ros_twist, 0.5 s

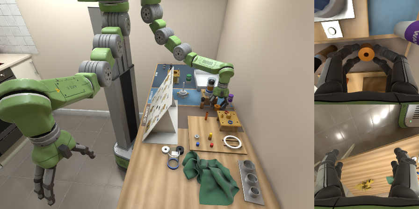R 276 -785 253, 0 0 -100, 0 100 0, 126, tips 18 -74 147, 18 74 147, -18 74 147, -18 -74 147. L 623 33 32, 0 0 -100, 98 20 0, 33, tips 18 25 146, 18 -24 147, -18 -24 147, -18 25 146. Base. Camera 623 -916 683, -34 73 -59, 91 41 -2

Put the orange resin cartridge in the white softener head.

right_twist: {linear: {x: 0.000, y: 0.000, z: 0.000}, angular: {x: 0.00, y: 0.00, z: 0.00}}
right_gripper: {position: 0.126}
right_thumb: {thumb_x: 0.000, thumb_y: 0.000, thumb_z: 0.000}
right_index: {index_x: 0.000, index_y: 0.000, index_z: 0.000}
right_middle: {middle_x: 0.000, middle_y: 0.000, middle_z: 0.000}
right_ring: {ring_x: 0.000, ring_y: 0.000, ring_z: 0.000}
left_twist: {linear: {x: 0.001, y: 0.001, z: -0.010}, angular: {x: 0.00, y: 0.00, z: 0.00}}
left_gripper: {position: 0.018}
left_thumb: {thumb_x: 0.000, thumb_y: -0.012, thumb_z: 0.002}
left_index: {index_x: 0.000, index_y: 0.013, index_z: 0.000}
left_middle: {middle_x: 0.000, middle_y: 0.013, middle_z: 0.000}
left_ring: {ring_x: 0.000, ring_y: -0.011, ring_z: 0.002}
cmd_vel: {linear: {x: 0.000, y: 0.000}, angular: {z: 0.000}}
